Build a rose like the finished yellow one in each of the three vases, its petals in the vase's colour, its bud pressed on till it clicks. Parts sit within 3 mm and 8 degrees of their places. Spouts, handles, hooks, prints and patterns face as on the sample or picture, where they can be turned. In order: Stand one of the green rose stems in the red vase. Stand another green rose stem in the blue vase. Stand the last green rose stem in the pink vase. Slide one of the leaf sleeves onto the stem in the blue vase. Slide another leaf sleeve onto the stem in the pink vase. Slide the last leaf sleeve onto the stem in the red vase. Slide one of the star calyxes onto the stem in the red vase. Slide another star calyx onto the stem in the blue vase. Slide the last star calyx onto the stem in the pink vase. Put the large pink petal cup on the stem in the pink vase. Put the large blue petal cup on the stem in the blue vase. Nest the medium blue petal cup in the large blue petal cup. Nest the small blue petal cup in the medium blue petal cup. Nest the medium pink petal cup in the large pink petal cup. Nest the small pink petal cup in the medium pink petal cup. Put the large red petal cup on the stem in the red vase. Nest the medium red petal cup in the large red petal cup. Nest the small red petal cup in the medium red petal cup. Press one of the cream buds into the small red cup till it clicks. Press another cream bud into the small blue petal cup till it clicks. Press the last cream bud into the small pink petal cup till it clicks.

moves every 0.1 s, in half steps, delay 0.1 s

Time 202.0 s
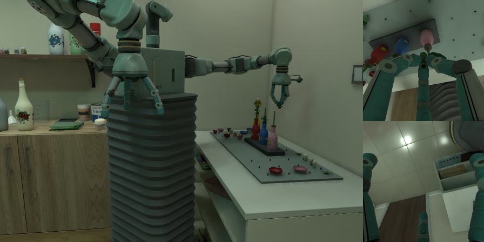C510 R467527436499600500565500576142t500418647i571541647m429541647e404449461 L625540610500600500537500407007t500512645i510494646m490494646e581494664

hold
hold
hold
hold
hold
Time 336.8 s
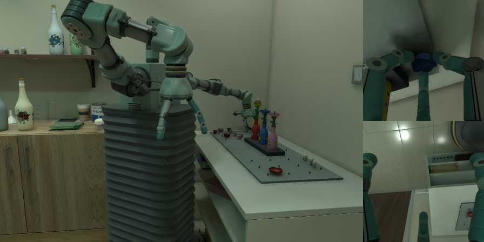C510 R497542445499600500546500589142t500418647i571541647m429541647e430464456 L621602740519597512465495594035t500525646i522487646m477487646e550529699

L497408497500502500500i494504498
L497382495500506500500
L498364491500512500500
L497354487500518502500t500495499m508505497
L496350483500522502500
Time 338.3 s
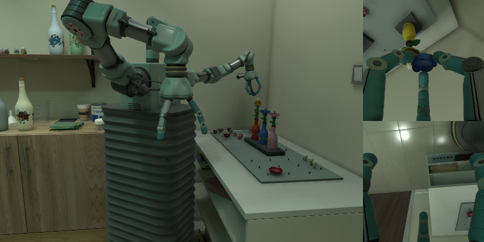C510 R497542445499600500546500589142t500418647i571541647m429541647e430464456 L620537727520598506496495600035t500525646i522488646m477487646e548508702

L494428439498516500500
L494424420498518500500
L492430397500520500500
L490442378500524500500e499474498
L490460364500526500500e496480499
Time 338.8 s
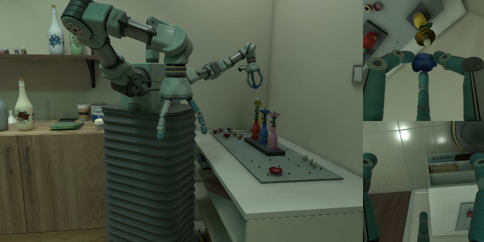C510 R497542445499600500546500589142t500418647i571541647m429541647e430464456 L620524713521598503507495600035t500525646i522488646m477487646e548502701

L490480356498526500500e500486498
L490500354498526500500e503496497
L490516354498526500500
L490526354498526500500
L490532356498526500500
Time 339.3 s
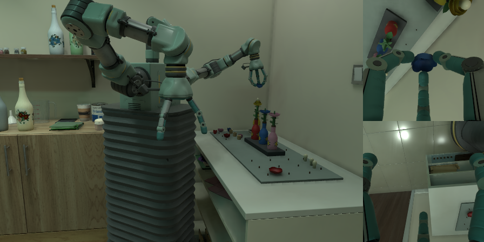C510 R497542445499600500546500589142t500418647i571541647m429541647e430464456 L618522684522598499525495597035t500525646i522488646m477487646e547500701

L490534356498526500500
L490536356498524500500t500495498i494503499m507506497
L492536356499522498500
L491538358499520498500
L492542364
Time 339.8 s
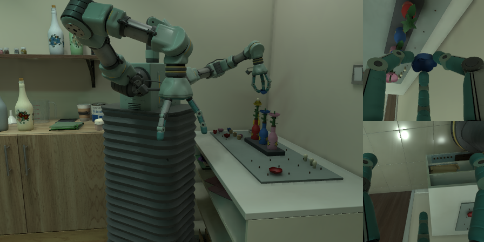C510 R497542445499600500546500589142t500418647i571541647m429541647e430464456 L617529655522597496541495591035t500525646i521487647m477488646e552500697

L492542379498510500500
L493540408
L494532439i496503498m507504497
L495520470
hold
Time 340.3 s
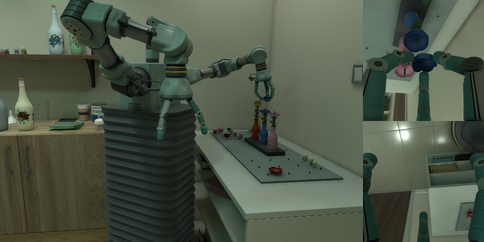C510 R497542445499600500546500589142t500418647i571541647m429541647e430464456 L616538634522597494546495589035t500525646i521487647m477488646e560500690

hold
Li495504497m508505496
hold
hold
hold
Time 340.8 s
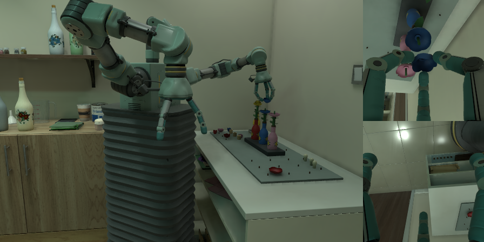C510 R497542445500600500546500589142t500418647i571541647m429541647e429464456 L616538633522597494546495589035t500525646i522488646m477487646e560500689

hold
L500498502
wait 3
L495500503495498497500
L493504504491496494500
L490508508485494492500
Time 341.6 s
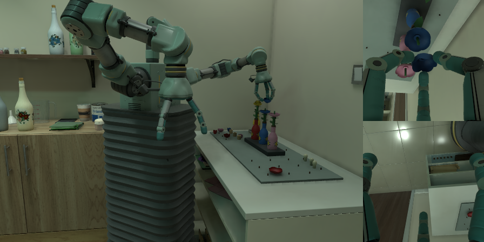C510 R497542445500600500546500589142t500418647i571541647m429541647e430464456 L616539633522597494546495589035t500525646i522488646m477487646e560501690

L490510508482494489500
L489514510480494489500
L489516510480494489500i495503499
L492518508481494491500
L492520506483494492500
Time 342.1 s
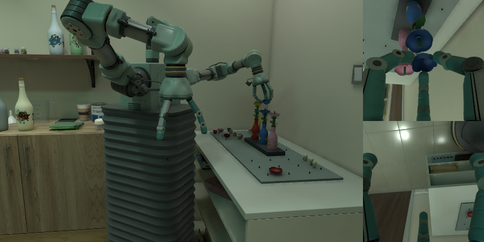C510 R497542445500600500546500589142t500418647i571541647m429541647e429464456 L615541635529594484542503591035t500525646i522488646m477487646e554505696

L493524504487496495500t500497499i498501499m505504498
L493526502
L496524501
L498522501
L498520501
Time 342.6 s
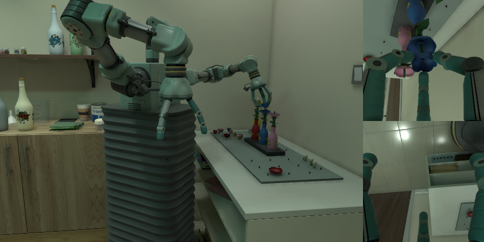C510 R497542445500600500546500589142t500418647i571541647m429541647e430464456 L614546635533592477540509591036t500525646i522487646m477487646e550509700

L498520501
hold
L498506500
hold
hold
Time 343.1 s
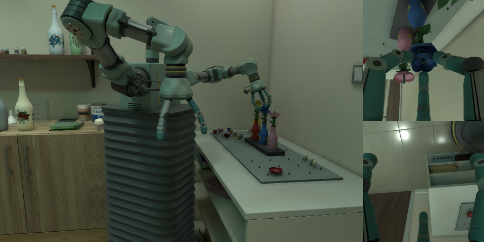C510 R497542445499600500546500589142t500418647i571541647m429541647e430464456 L614550636533592477540509591036t500525646i522487646m477487646e549510701

hold
Lt500497499m504503498
Lt500499500i499500500m501501500
Lt500501500i501500500m499500500
Lt500502500i502499500m498499500
Lt500504500i503498500m497498500
Lt500505500i504498500m496497500
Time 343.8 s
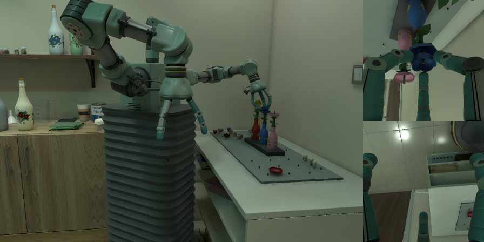C510 R497542445500600500546500589142t500418647i571541647m429541647e430464456 L614550635533592477540509591039t500527646i524486646m476487646e549510701

Lt500506500i505497500m496497500
Lm497498500
Lm498499500
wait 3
L498494501
L498482501
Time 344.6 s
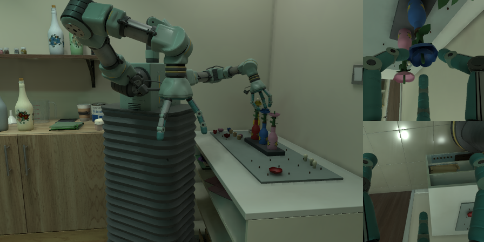C510 R497542445500600500546500589142t500418647i571541647m429541647e430464456 L614550635533592477540509591051t500534646i529483646m471483646e549510701

L497466505
L490452522500498500500
L482448547
L474462582501494504500
L466482609502490509500
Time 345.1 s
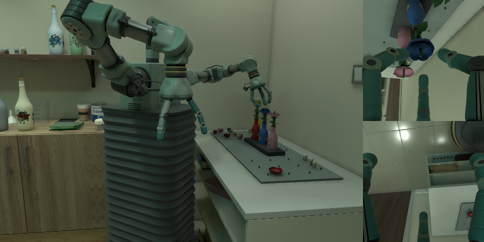C510 R497542445499600500546500589142t500418647i571541647m429541647e430464456 L613544638533592477539509591051t500534646i529483646m471483646e548509702

L462506625503486513500
L460520630503484515500
L460532630504482517500
L459540628504480517500e437524530
L459546626506480518500e441524525
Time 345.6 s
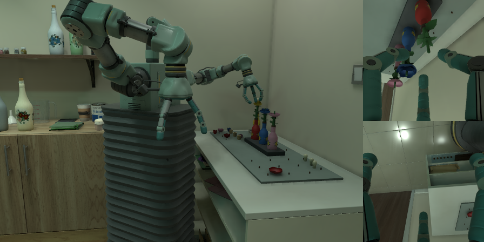C510 R497542445500600500546500589142t500418647i571541647m429541647e430464456 L606545662527594481530511595051t500534646i529483646m471483646e535513710

L461548626506480516500e443524523
L462550625506480516500
L462552625506480516500
L460554624506480516500
L460556622506478516500
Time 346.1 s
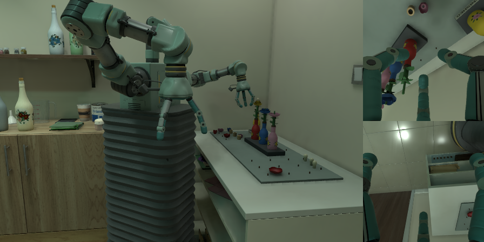C510 R497542445500600500546500589142t500418647i571541647m429541647e430464456 L599555687518597487516510598051t500534646i529483646m471483646e523517715

L462558623508478516500
L463562621508478516500e474506506
L463566619509480514500e485506504
L464570615509480514500e491510502
L465574611509480513500
